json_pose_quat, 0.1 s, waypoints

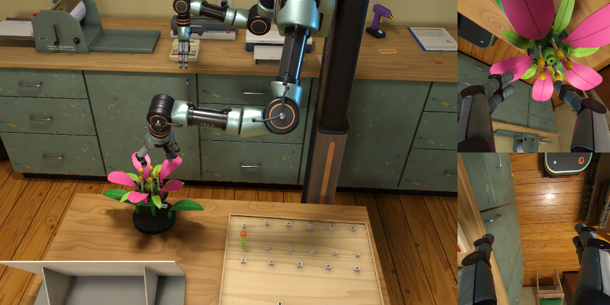R 481 -330 243, 0 0 -100, 0 100 0, 126, tips 0 -75 146, 12 74 147, -12 74 147. L 475 366 241, 20 -27 -94, 83 55 2, 64, tips 0 41 146, 12 -40 147, -12 -40 146. Base. Camera 189 1410 1111, 5 -78 -62, -100 -6 0
{"right": {"position": [0.481, -0.330, 0.243], "rotation": [0.001, 0.000, -1.000, -0.001], "gripper": 0.126, "thumb": [0.000, -0.075, 0.146], "index": [0.012, 0.074, 0.147], "middle": [-0.012, 0.074, 0.147]}, "left": {"position": [0.475, 0.366, 0.241], "rotation": [0.156, 0.468, 0.867, -0.073], "gripper": 0.064, "thumb": [0.000, 0.041, 0.146], "index": [0.012, -0.040, 0.147], "middle": [-0.012, -0.040, 0.146]}, "base": [0.000, 0.000, 0.000]}

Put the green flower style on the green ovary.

{"right": {"rotation": [0.000, 0.000, -1.000, 0.000]}, "left": {"position": [0.421, 0.398, 0.240], "rotation": [0.115, 0.421, 0.899, -0.049]}, "base": [0.000, 0.000, -0.001]}
